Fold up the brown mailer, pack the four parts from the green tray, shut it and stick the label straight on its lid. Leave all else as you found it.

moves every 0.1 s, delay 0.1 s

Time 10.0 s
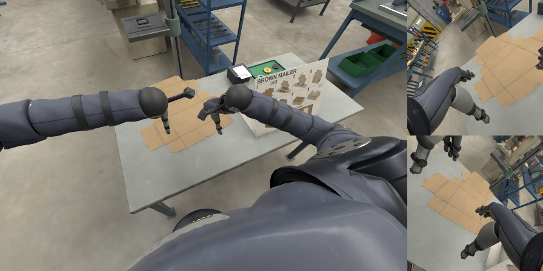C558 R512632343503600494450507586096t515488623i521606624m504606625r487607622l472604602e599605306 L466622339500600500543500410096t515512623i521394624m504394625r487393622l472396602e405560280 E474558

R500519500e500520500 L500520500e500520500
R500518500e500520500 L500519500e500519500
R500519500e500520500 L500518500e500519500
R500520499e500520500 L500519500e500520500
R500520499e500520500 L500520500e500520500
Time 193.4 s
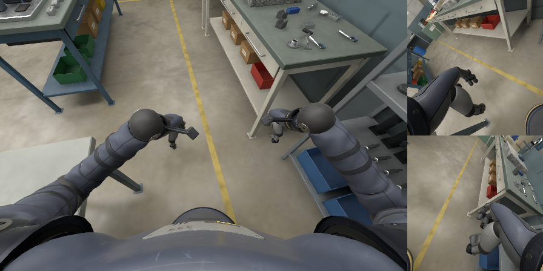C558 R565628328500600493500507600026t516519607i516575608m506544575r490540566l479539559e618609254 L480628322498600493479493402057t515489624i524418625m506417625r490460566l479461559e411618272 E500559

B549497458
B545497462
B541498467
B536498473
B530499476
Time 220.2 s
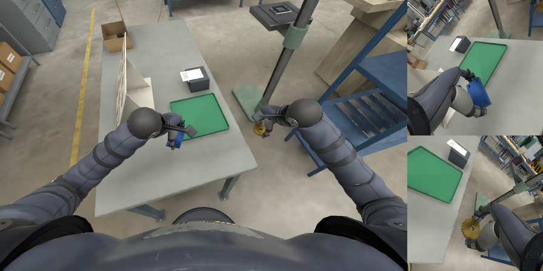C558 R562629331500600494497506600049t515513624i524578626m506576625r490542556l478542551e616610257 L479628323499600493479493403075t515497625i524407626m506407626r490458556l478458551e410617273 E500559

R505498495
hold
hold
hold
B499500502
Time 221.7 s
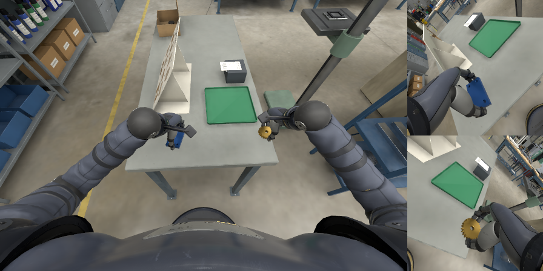C558 R564628329500600493500507600049t515513624i524578626m506576625r490542556l478542551e616609256 L479628323499600493479493403075t515497625i524407626m506407625r490458556l478458551e409617267 E500559

R500499500 B451496577
B450496580
L501499499500499501500 B450496578
L501499499 B452496575
B454497572
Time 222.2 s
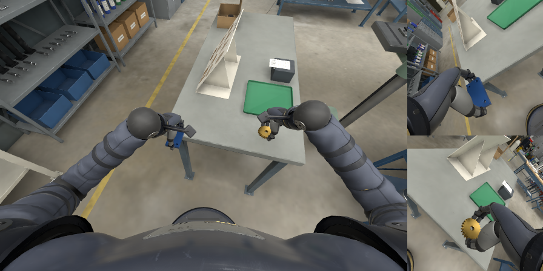C558 R564628330500600493500507600049t515513624i524578626m506576625r490542556l478542551e616610257 L479628323499600493480493402075t515497625i524407626m506407625r490458556l478458551e409617267 E500559

B456497568
R501500500 B459497564
B464497558
B469498548
B474498539
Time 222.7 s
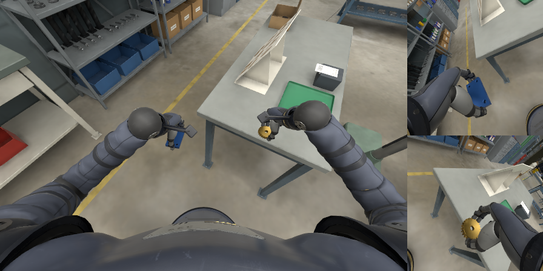C558 R564628330500600493500507600049t515513624i524578626m506576625r490542556l478542551e617610257 L479628323498600493480493402075t515497625i524407626m506407625r490458556l478458551e410617270 E500559

R502500501 L502500502500501500500 B479499531
R502500500 B485499522
B492499513
L501500501 B499499507
B507499509
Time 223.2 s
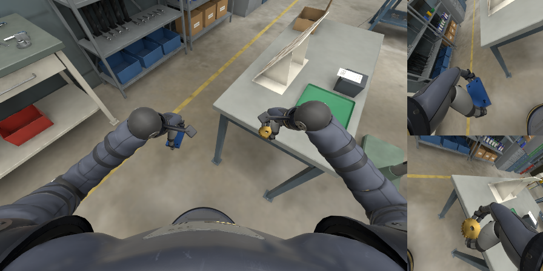C558 R564628330500600493500507600049t515513624i524578626m506576625r490542556l478542551e617610257 L479628323498600493479493402075t515497625i524407626m506407625r490458556l478458551e411617274 E500559

B516500517
B526500528
L498501502 B534501537
B542501546
B549502551
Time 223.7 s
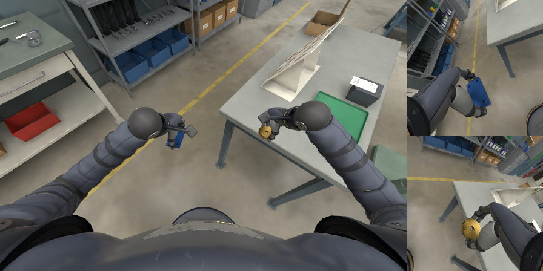C558 R564628330500600493500507600049t515513624i524578626m506576625r490542556l478542551e616609261 L479628323498600493479493402075t515497625i524407626m506407625r490458556l478458551e409617274 E500559

R499500501 B556503557
B561504562
R498500502 B564504564
B567505565
B569505567
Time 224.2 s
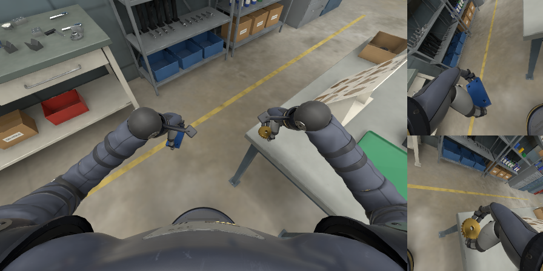C558 R563628329500600493500507600049t515513624i524578626m506576625r490542556l478542551e615610263 L479628323498600493479493402075t515497625i524407626m506407625r490458556l478458551e409617274 E500559

B569505566
B567505563
B565505561
B561504556
B556504550
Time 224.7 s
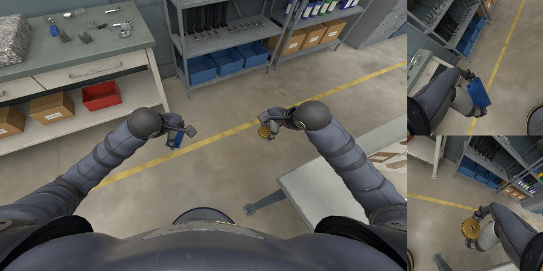C558 R564628329500600493500507600049t515513624i524578626m506576625r490542556l478542551e616610261 L479628323498600493479493402075t515497625i524407626m506407625r490458556l478458551e409617273 E500559

R500498498 B550503545
B543503538
B534502530
B526502522
R501498497 B517501513
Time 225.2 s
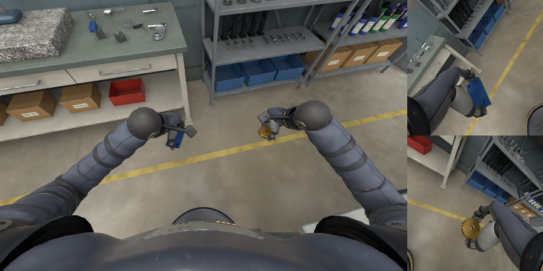C558 R564628329500600493500507600049t515513624i524578626m506576625r490542556l478542551e617609257 L479628323498600493479493403075t515497625i524407626m506407625r490458556l478458551e410617272 E500559

Rt502518497r500501500 L501498498 B508501505
R501499497 B503501500
B506501496
R500499499 B513501491
B520501485
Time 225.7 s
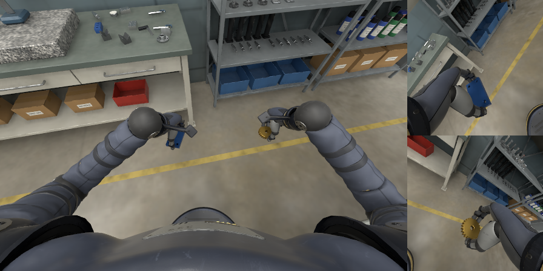C558 R564628330500600493500507600049t516513624i524578626m506576625r490543556l478542551e617610258 L479628324498600494479493402075t515497625i524407626m506407625r490458556l478458551e410617275 E500559

B527501477
L501501501 B533500470
R501500500 B538500464
B542499460
R501500500 B547498456
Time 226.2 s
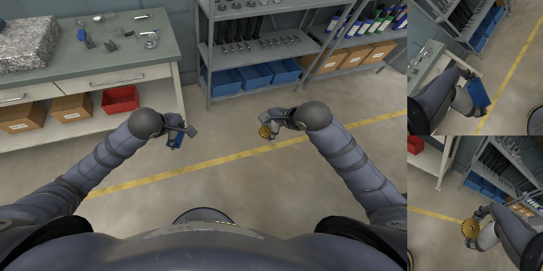C558 R564628329500600493500507600049t516513624i524578626m506576625r490543556l478542551e618609257 L479628323498600493479493402075t515497625i524407626m506407625r490458556l478458551e411617277 E500559

B553498453
L501500502 B557497451
L501500502 B561496448
B564496447
R501499500 B567496447
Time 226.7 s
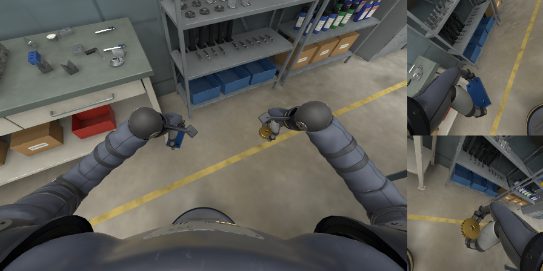C558 R564628329500600493500507600049t516513624i524578626m506576625r490543556l478542551e618609257 L479628323498600493479493402075t515497625i524407626m506407625r490458556l478458551e412617278 E500559

Rt500518497 B569495445
B571495444
B572495446
B573495447
B573495447
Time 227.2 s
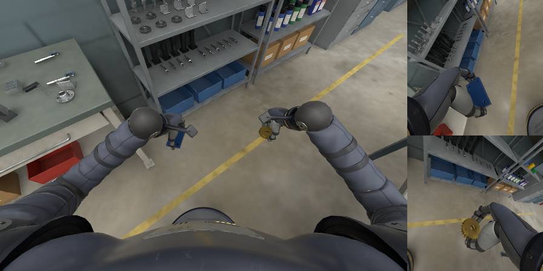C558 R564628329500600493500507600049t516513624i524578626m506576625r490543556l478542551e618609257 L479628323498600493479493402075t515497625i524407626m506407625r490458556l478458551e412617279 E500559

B572495448
B571495449
B569496450
B567496452
B564496454
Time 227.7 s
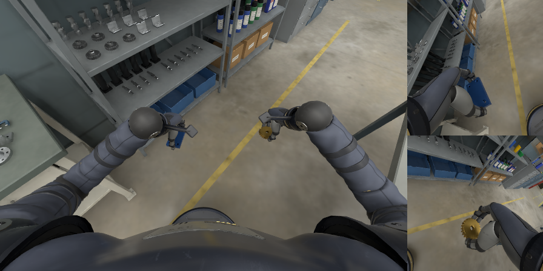C558 R564628329500600493500507600049t516513624i524578626m506576625r490543556l478542551e618609257 L479628323498600493479493403075t515497625i524407626m506407625r490458556l478458551e412617278 E500559

B561496456
B558497459
B554497462
B549497465
B544498469
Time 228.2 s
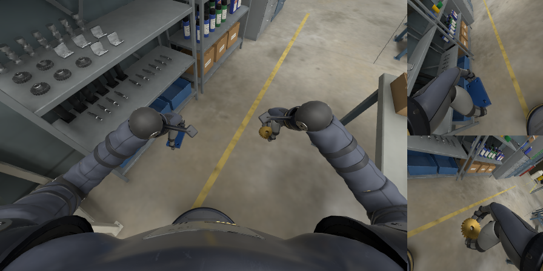C558 R564628329500600493500507600049t516513624i524578626m506576625r490543556l478542551e618609256 L479628323498600493479493403075t515497625i524407626m506407625r490458556l478458551e412617276 E500559

B539498475
R499499499 Li498509500m501509499 B533499479
R499499499 B527499483
L499499498 B522499487
B516499492
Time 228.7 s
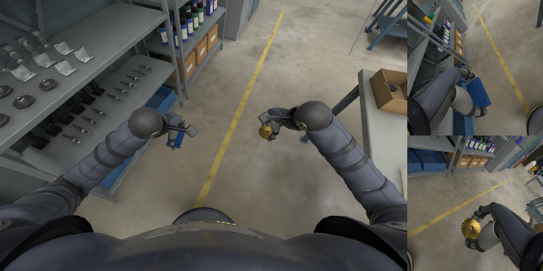C558 R564628329500600493500507600049t515513624i524578626m506576625r490543556l478542551e617609256 L479628323498600493479493403075t515497625i523407626m507407625r490458556l478458551e411617274 E500559

B509499497
hold
R499498498 L499498498 B503499497
B506499494
B511499493
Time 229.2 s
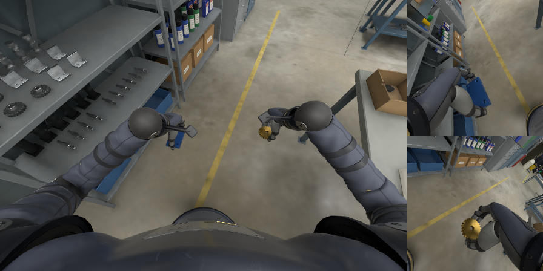C558 R564628330500600493500507600049t515513624i524578626m506576625r490543556l478542551e618609257 L479628323499600493479493402075t515497625i523407625m507407625r490458556l478458551e411617274 E500559

B516499493
Li500508501 B520499492
B524499492
B528499491
B533500491
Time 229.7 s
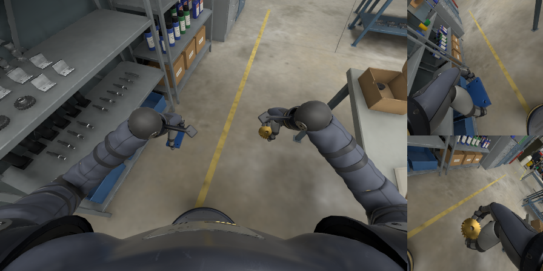C558 R564628329500600493500507600049t515513624i524578626m506576625r490543556l478542551e618609257 L479628323498600493479493402075t515497625i523407626m507407625r490458556l478458551e411617275 E500559

B537500490
B540500486
B544500482
B548500480
B551500478
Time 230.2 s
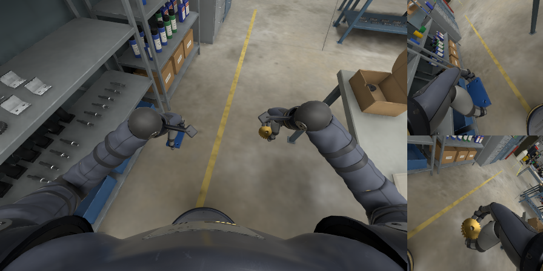C558 R564628329500600493500507600049t515513624i524578626m506576625r490543556l478542551e618609258 L479628323498600493479493402075t515497625i524407626m507407625r490458556l478458551e411617277 E500559

B554500475
B557499473
R501500500 B560499470
L501500500 B563499469
B565499467
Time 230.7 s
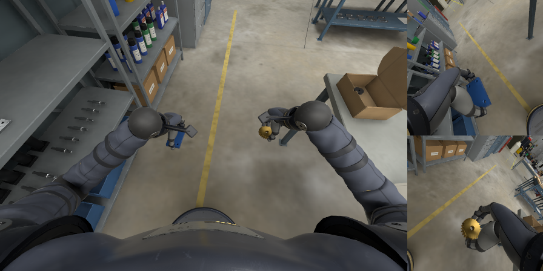C558 R564628329500600493500507600049t515513624i524578626m506576625r490543556l478542551e618609258 L479628323498600493479493402075t515497625i524407626m507407625r490458556l478458551e411617278 E500559

B567499465
B569498463
B570498461
B571498462
Lt501483500m499509500 B573498462
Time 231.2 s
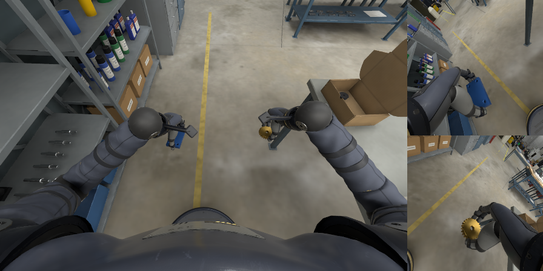C558 R564628329500600493500507600049t515513624i524578626m506576625r490543556l478542551e618609258 L479628323498600493479493402075t515497625i524407626m507407625r490458556l478458551e412617278 E500559

B574498461
B574498461
B574497460
B574497459
Rt499518498 B574497462
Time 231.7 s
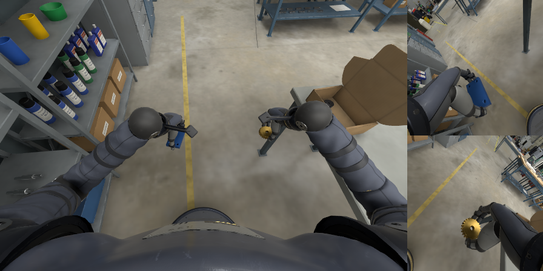C558 R564628329500600493500507600049t515513624i524578626m506576625r490543556l478542551e618609258 L479628323498600493479493402075t515497625i523407626m506407625r490458556l478458551e412617278 E500559

B574497463
B573497462
B572498463
Rt502519497 B571498465
B569498464
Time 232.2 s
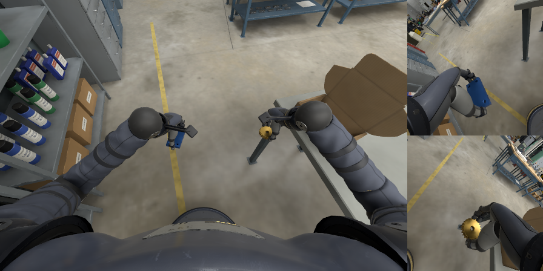C558 R564628329500600493500507600049t514513624i524577626m506576625r490543556l478542551e618609258 L479628323498600493479493402075t515497625i523407626m506407625r490458556l478458551e412617278 E500559

B567497464
B565498465
B562498469
B559498469
B557498470
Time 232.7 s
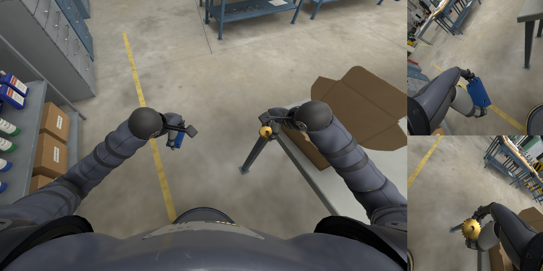C558 R564628329500600493500507600049t514513624i524578626m506576625r490543556l478542551e618609257 L479628323498600493479493403075t515497625i523407626m506407625r490458556l478458551e411617277 E500559

B555498473
B551498474
B547498476
B544499479
B541499481
